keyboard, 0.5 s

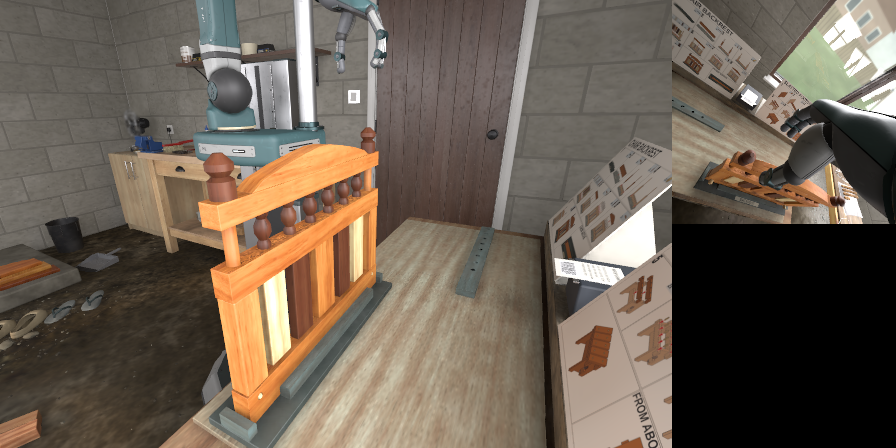R 45 -72 681, 1 100 -4, 76 -3 -65, 70, tips 15 4 124, 21 90 126, 4 89 125. Base. Camera 1199, -1 34 94, 100 2 0

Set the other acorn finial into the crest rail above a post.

> a6 r18 w3
